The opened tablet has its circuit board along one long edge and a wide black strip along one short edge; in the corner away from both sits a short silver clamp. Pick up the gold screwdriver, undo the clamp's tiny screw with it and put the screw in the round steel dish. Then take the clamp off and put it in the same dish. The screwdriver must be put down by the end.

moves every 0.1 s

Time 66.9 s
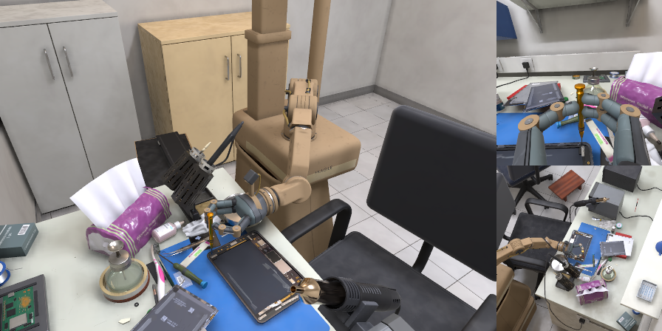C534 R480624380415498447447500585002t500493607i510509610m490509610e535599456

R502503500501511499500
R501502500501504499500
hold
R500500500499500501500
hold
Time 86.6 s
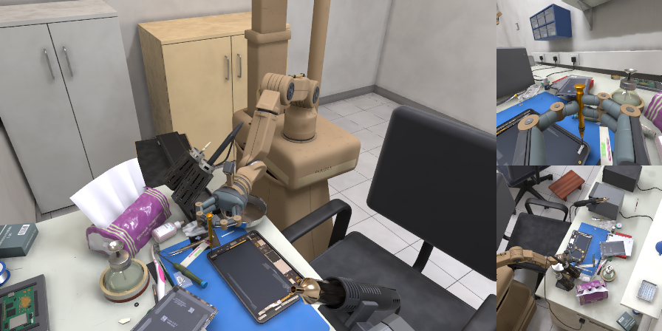C534 R480624380460499409409500540002t500493607i510509610m490509610e519586465

R501499499500523500500
R502500498500528500500
R502500498500531500500
R502501499500531500500
R503502500500525500500
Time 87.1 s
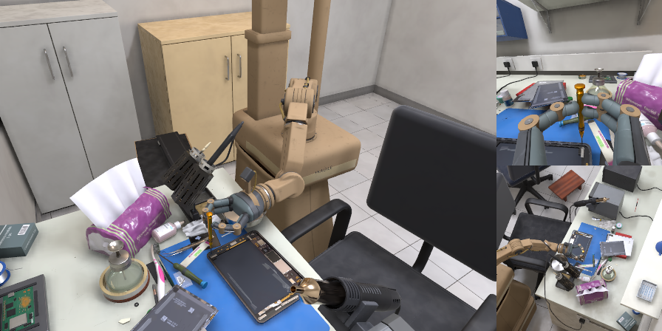C534 R480624380423498436436500577002t500493607i510509610m490509610e533595457

R503502500500519500500
R501502500500512500500
hold
hold
R500500500
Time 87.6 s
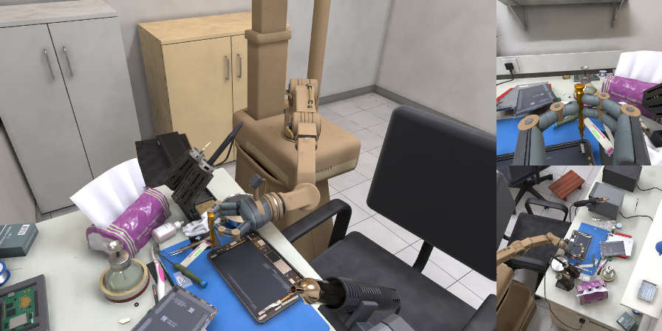C534 R481625380410498456456500590002t500493607i510509610m490509610e537608455

hold
hold
R500501499
R500502499500500499500
R500502499
R500502500
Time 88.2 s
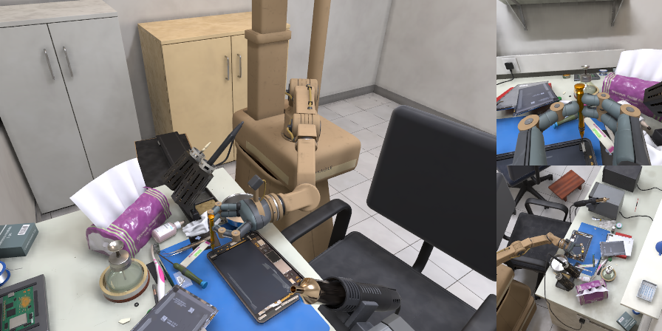C534 R481626380410499456456501590002t500493607i510509610m490509610e537609455

hold
hold
hold
R499500500500495500500
R499500500500490501500
R499500500500486500500
